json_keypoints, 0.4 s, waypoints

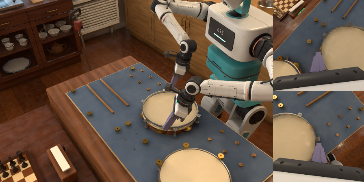R 388 -19 76, 23 -15 -96, -50 -86 1, 0. L 534 231 79, 35 -19 -92, -50 -86 -1, 0. Base. Camera 903 985 953, -24 -75 -62, -94 34 -5
{"right": {"points": [360.1, -0.7, 191.0, 393.2, -9.9, 75.6, 383.1, -27.2, 75.8]}, "left": {"points": [491.3, 253.8, 189.0, 528.6, 222.1, 79.0, 538.7, 239.4, 79.3]}, "base": [0.0, 0.0, 0.000]}

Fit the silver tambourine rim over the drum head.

{"right": {"points": [358.9, -2.3, 183.3, 392.9, -10.2, 68.0, 382.8, -27.5, 68.0]}, "left": {"points": [491.1, 255.2, 180.0, 527.9, 222.3, 70.1, 538.1, 239.9, 70.1]}, "base": [0.0, 0.1, 0.000]}
